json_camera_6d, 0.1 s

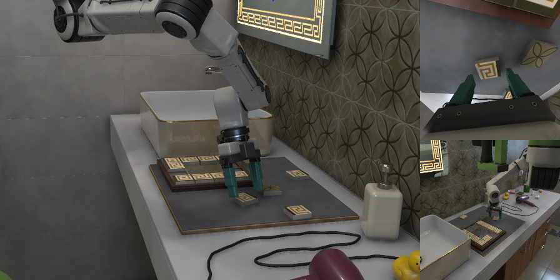R 90 124 1423, 17 98 0, 81 -14 57, 70. Base. Camera 1349, 3 -96 -27
{"arm": {"position": [0.090, 0.124, 1.423], "rotation": [-0.561, 0.097, 0.822, 0.810, -0.144, 0.569], "gripper": 0.070}, "base": [0.000, 0.000, 0.000]}

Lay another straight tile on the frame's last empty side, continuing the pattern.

{"arm": {"position": [0.089, 0.134, 1.426], "rotation": [-0.560, 0.097, 0.823, 0.810, -0.144, 0.568], "gripper": 0.030}, "base": [0.000, 0.000, 0.000]}
